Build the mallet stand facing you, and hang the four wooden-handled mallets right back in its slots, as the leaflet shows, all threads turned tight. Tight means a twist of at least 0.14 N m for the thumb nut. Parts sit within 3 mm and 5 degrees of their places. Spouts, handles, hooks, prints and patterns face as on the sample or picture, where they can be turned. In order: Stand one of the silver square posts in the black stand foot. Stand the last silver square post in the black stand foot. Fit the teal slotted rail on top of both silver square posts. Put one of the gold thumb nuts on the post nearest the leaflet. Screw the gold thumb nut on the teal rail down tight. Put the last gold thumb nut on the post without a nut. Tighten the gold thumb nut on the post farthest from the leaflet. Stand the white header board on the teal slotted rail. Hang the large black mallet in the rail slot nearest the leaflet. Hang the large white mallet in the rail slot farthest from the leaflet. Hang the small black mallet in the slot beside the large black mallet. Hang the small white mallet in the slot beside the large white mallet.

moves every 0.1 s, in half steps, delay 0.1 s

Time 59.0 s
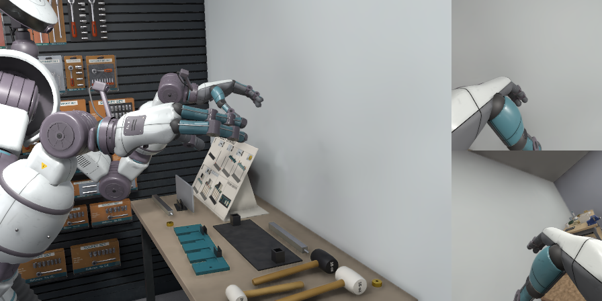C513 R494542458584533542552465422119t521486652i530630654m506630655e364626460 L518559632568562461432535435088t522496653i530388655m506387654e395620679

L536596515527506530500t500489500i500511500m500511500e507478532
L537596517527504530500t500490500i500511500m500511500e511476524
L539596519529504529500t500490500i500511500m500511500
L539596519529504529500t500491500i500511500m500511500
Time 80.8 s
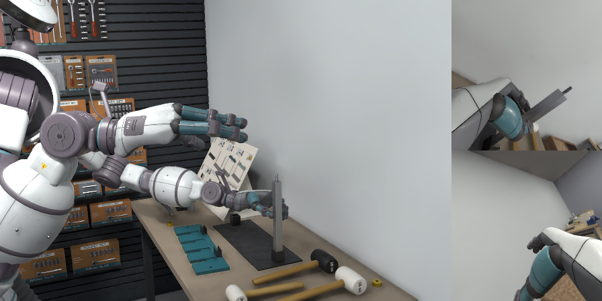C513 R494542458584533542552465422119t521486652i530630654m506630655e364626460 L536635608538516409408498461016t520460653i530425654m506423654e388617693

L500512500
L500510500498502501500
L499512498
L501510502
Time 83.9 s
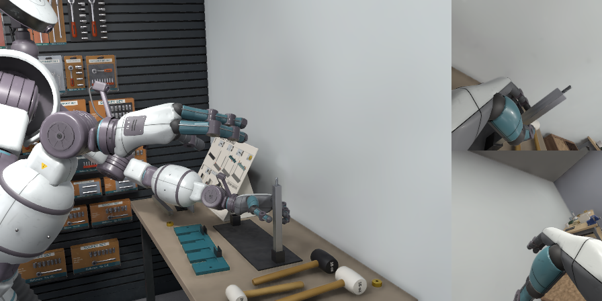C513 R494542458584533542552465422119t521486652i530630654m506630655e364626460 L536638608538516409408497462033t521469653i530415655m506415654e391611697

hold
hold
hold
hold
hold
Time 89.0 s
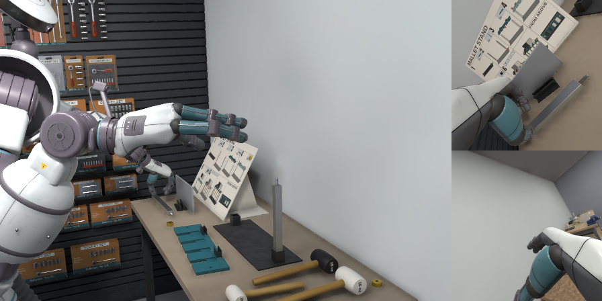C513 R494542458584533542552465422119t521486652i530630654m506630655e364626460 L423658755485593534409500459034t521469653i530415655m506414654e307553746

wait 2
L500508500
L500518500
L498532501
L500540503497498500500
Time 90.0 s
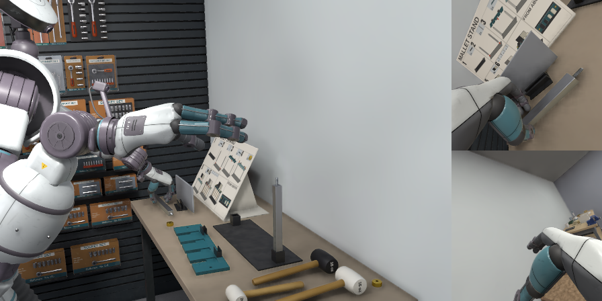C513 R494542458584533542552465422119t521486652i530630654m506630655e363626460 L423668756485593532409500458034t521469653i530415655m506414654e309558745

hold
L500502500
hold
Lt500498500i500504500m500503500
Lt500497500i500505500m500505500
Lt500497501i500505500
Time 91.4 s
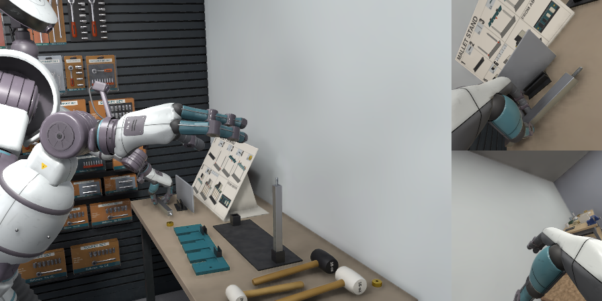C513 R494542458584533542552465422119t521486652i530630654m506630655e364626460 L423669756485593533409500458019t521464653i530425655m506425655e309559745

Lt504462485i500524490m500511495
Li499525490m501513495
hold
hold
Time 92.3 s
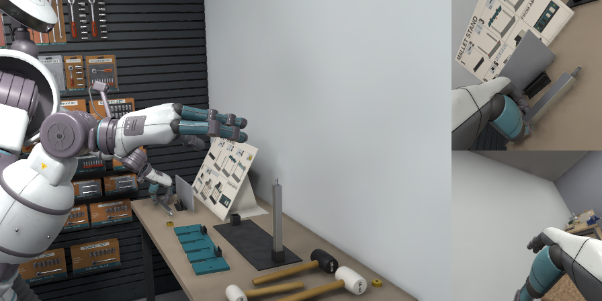C513 R494542458584533542552465422119t521486652i530630654m506630655e364626460 L423669755485593533409500458016t521461653i529425655m505425654e309558745

L502468499
L501450494
L503438483499498496500
L506434471496492491500
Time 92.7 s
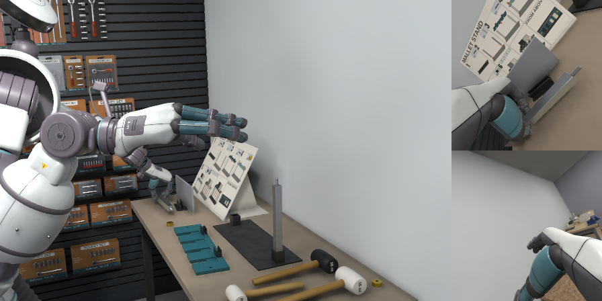C513 R494542458584533542552465422119t521486652i530630654m506630655e364626460 L423662755485593533409500458016t521461653i529425655m505425654e308556745

L514444448493488483500
L520458430491482477500
L527472415490480473500
L532478412487478470500e514522499
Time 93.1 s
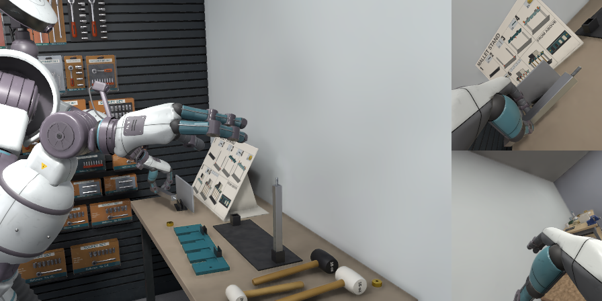C513 R494542458584533542552465422119t521486652i530630654m506630655e364626460 L427652741496596526415511448016t521461653i529425655m505425654e306553745

L532480412486476468500
L534482415486476468500
L536484418487476470500
L538484424487478470500
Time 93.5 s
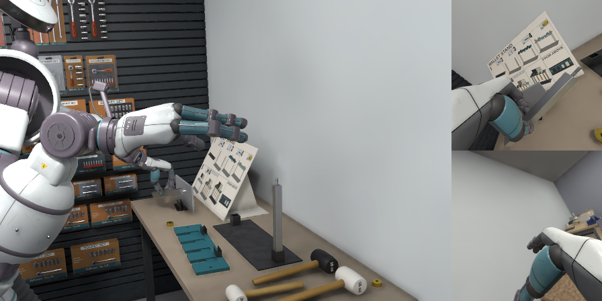C513 R494542458584533542552465422119t521486652i530630654m506630655e364626460 L435648724514597518429522434016t521461653i529425655m505425654e310561745

L539482429487478470500
L542482432486478468500
L544484435486476468500e539570481
L546484441487476470500e543572478
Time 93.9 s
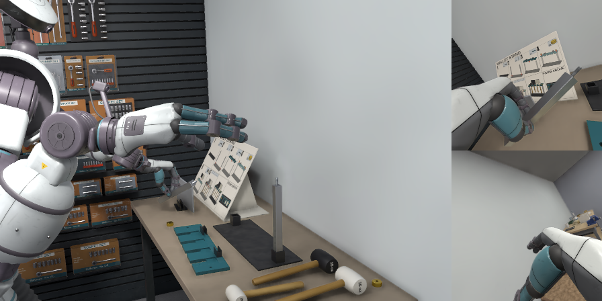C513 R494542458584533542552465422119t521486652i530630654m506630655e364626460 L443645711530594513443529423016t521461653i529425655m505425654e315570742

L548486444487476470500e544574472
L549484449487476470500e545576467
L550486453487476470500e544578462
L551488455489478468500e546578458
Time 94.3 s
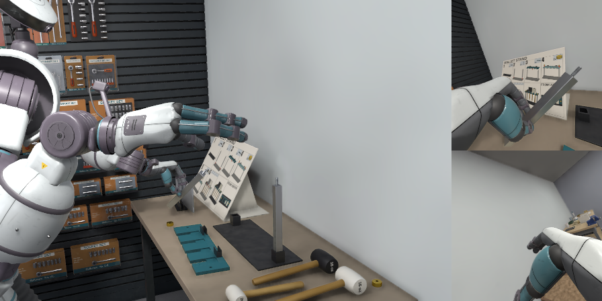C513 R494542458584533542552465422119t521486652i530630654m506630655e363626460 L455641699549586511466531411016t521461653i529425655m505425654e326589735

L555484460488478467500e549576456
L557486463486476468500e551574452
L559486469486476468500e554572448
L561484472489476468500e554566445
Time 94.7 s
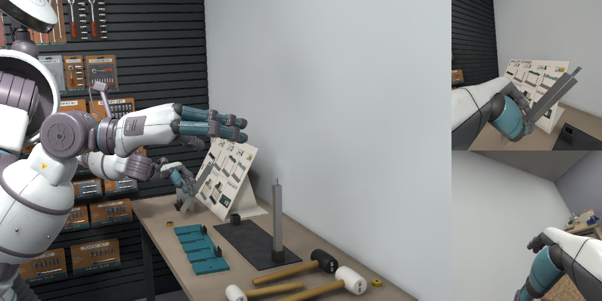C513 R494542458584533542552465422119t521486652i530630654m506630655e364626460 L467638691565575513488528405016t521461653i529425655m505425654e336603726

L561488475489476468500e556562444
L563486478487476470500
L564488482487478470500
L566486486486478468500
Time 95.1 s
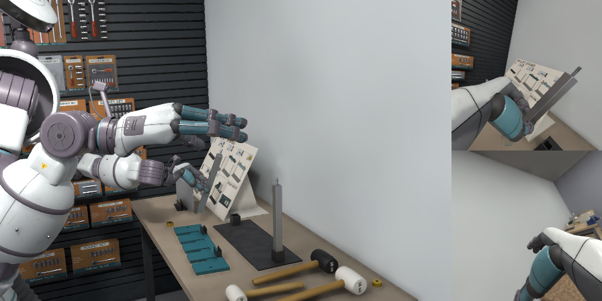C513 R494542458584533542552465422119t521486652i530630654m506630655e363626460 L480635687577561519508519402016t521461653i529425655m505425654e347615714

L567486490488476467500e562544439
L568488494489476468500e557550426
L566490498489478471500e550554416
L559496499488480474500t503464485i500526489e539556409
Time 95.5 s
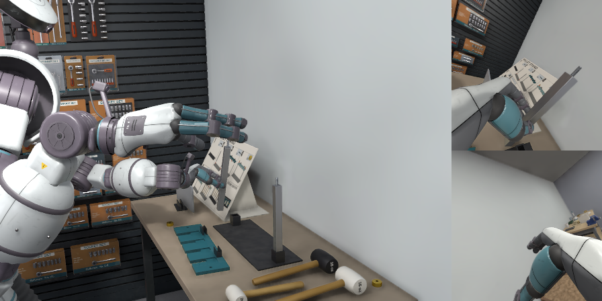C513 R494542458584533542552465422119t521486652i530630654m506630655e364626460 L493632686584547526525509404016t521461653i529425655m505425654e356622704

L546502501492484479500e527544423
L531512502496490485500e516530441
L516522501498494491500
L506524501
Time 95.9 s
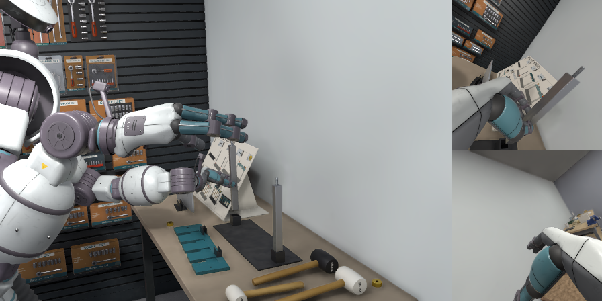C513 R494542457584533542552465422119t521486652i530630654m506630655e364626460 L502632686587538532535500406015t520461653i531426655m505425654e362631689

L500518500
L498512501
hold
hold
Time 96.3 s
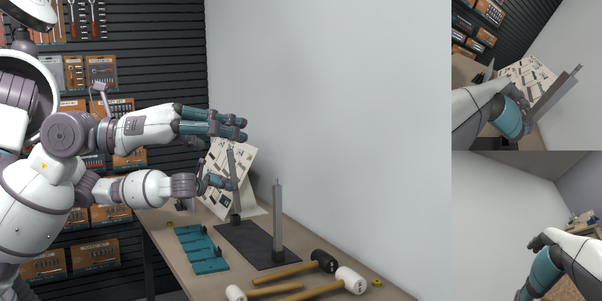C513 R494542458584533542552465422119t521486652i530630654m506630655e364626460 L502636686587537533535499406015t519461653i532426655m505425654e361633686

hold
Lt506464485
hold
hold
L500500500497496502500
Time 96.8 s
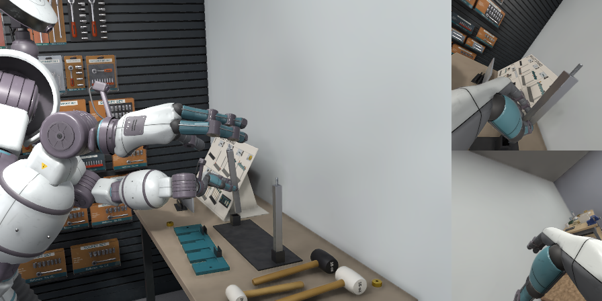C513 R494542458584533542552465422119t521486652i530630654m506630655e364626460 L502636686587537532535499406015t520461653i532426655m505425654e361633686

L500502500494492505500
L502502499490484510500e525516454
L501504502487478512500e532524429
L502504499488478511500e530524426
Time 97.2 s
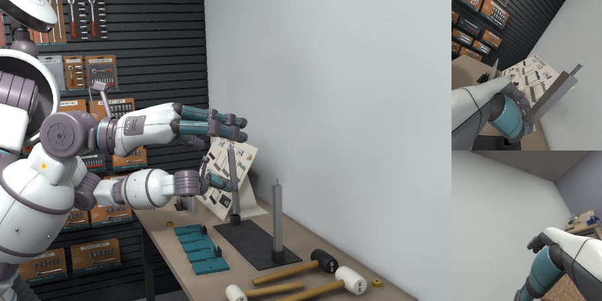C513 R494542458584533542552465422119t521486652i530630654m506630655e364626460 L502636686582544538544496410015t520461653i532426655m505425654e365635679

L500504500493484508500e521516445
L500502500496492505500
hold
hold
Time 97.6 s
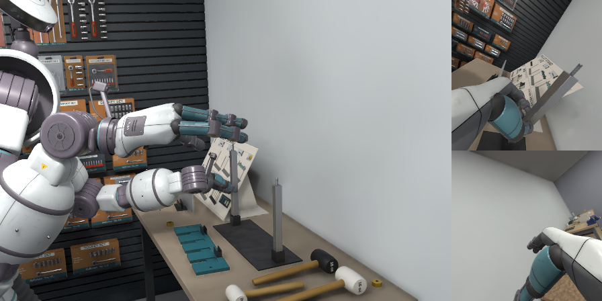C513 R494542458584533542552465422119t521486652i530630654m506630655e363626460 L502637686577549541550494414015t520461653i532426655m505425654e368637671

hold
Lt507464486
hold
hold
hold
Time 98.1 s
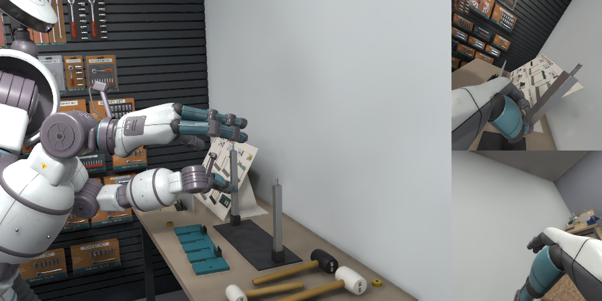C513 R494542458584533542552465422119t521486652i530630654m506630655e363626460 L502637686577549542550494414015t520461653i532426655m505425654e368637671

L498500501502500499500
Le495508486
L499502498502500499500e494512475
L499504498502500499500e493514470
L499506498e493510478
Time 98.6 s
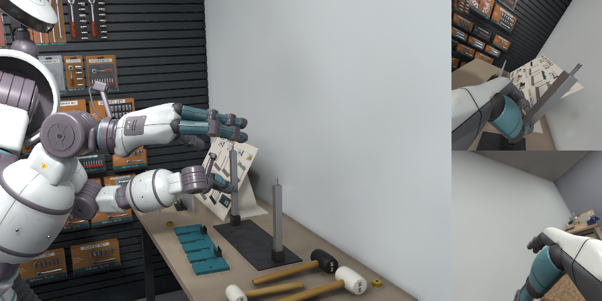C513 R494542458584533542552465422119t521486652i530630654m506630655e364626460 L502637686577548542550495414015t520461653i532426655m505425654e367639668

L498510501502498499500e494506489
L500510500
L500512500
L500512500
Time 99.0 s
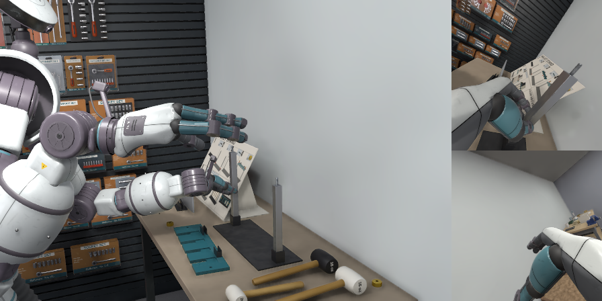C513 R494542458584533542552465422119t521486652i530630654m506630655e364626460 L501639686577547543551495414015t521461653i532426655m505426654e366640666

L500512500
L500512500t507464485i497526488
L500514500
L500514500
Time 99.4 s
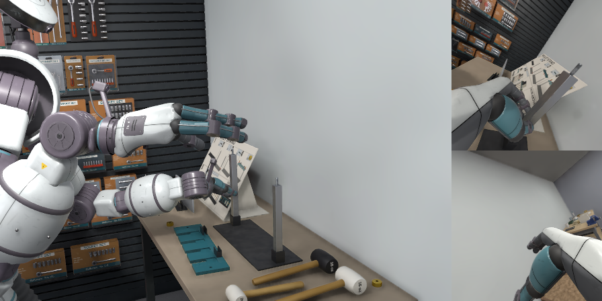C513 R494542458584533542552465422119t521486652i530630654m506630655e364626460 L501642686577547543551495414015t520461653i527425654m505426654e366640666

L502514499i505525489m501511495
L502514499
L502514499
L500512500
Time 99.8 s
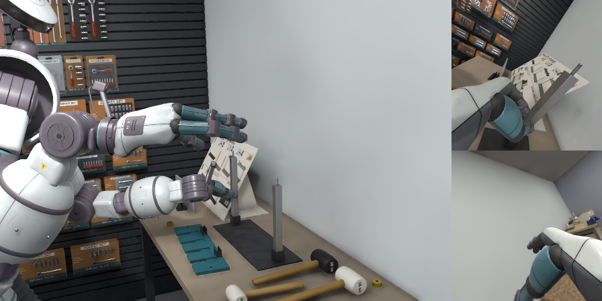C513 R494542458584533542552465422119t521486652i530630654m506630655e363626460 L501644686577547543551495414015t522461653i529425655m505426653e365641665

L500512500t504464485i499526489
L500512500
L500510500
L500510500
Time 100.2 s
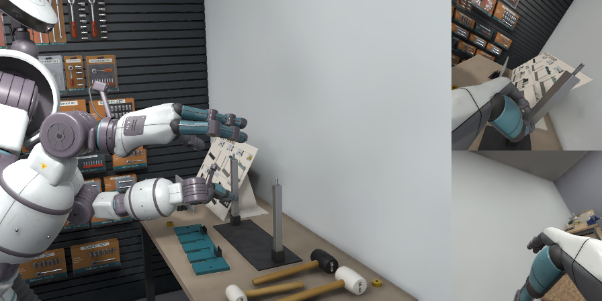C513 R494542458584533542552465422119t521486652i530630654m506630655e364626460 L501647686577547543551495414015t523461653i530425655m505426654e365641664

L500508500
hold
Lt503464485
hold
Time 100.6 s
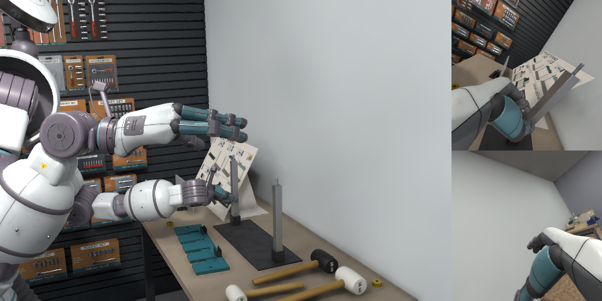C513 R494542458584533542552465422119t521486652i530630654m506630655e364626460 L501648686577547543551495414015t523461653i530425655m506426654e364641664

hold
Lt501481494i499514495m501505498
Lt501500500i500501500m500501500
Lt500501500i500499500m500499500
hold
Lt500500499i500499500m500498500
Lt500501500m500498500
Lt500504499i500495499m500495500
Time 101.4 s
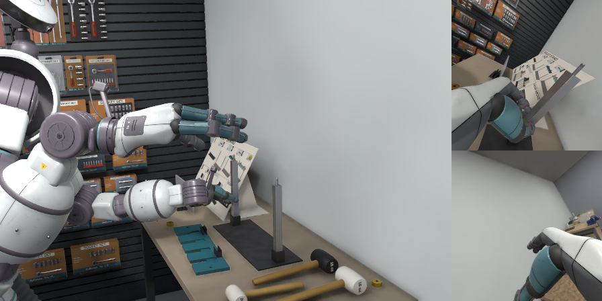C513 R494542458584533542552465422119t521486652i530630654m506630655e364626460 L501648686577547543551495414020t523464653i530423655m506424654e364641664

Lt499507500i500491499m500492500
Lt498506500i500493499
Lt499502501m500495501
Li500500501
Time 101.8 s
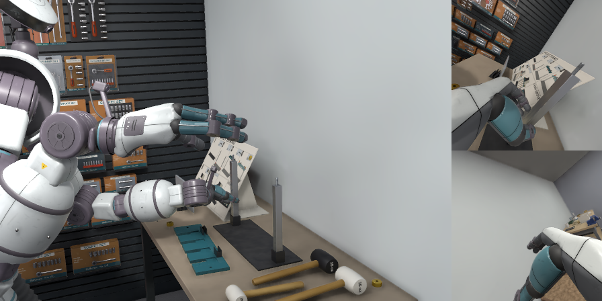C513 R494542458584533542552465422119t521486652i530630654m506630655e364626460 L501648686577547543551495414034t522470653i530415654m506417654e365641664

hold
Lt499499500
hold
hold
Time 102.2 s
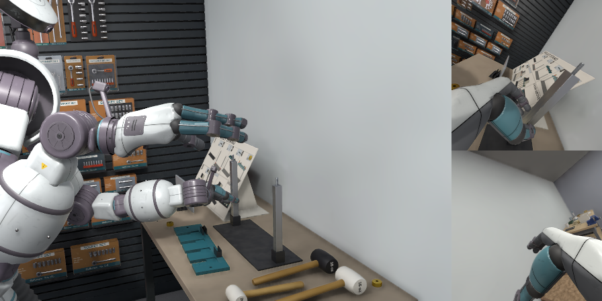C513 R494542458584533542552465422119t521486652i530630654m506630655e364626460 L501648686577547543551495414033t521469653i530416655m506416654e365641664

hold
hold
hold
hold
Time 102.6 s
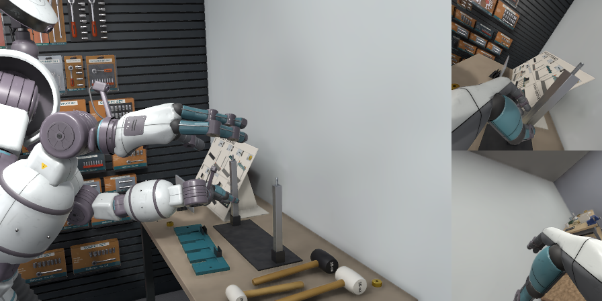C513 R494542458584533542552465422119t521486652i530630654m506630655e364626460 L501648686577547543551495414032t521469653i530416655m506416654e365641664

hold
hold
hold
hold
